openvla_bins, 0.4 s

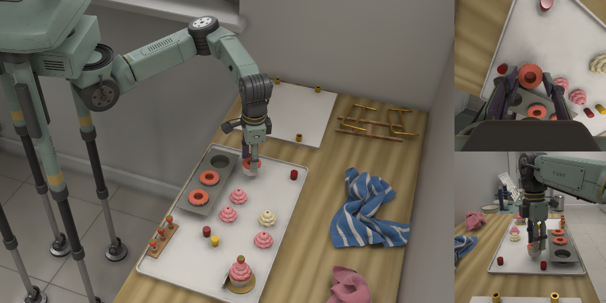R 69 22 1526, 0 74 68, 15 67 -73, 48. Camera 1940, 0 -74 -68

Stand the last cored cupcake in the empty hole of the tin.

72 104 136 129 134 135 103
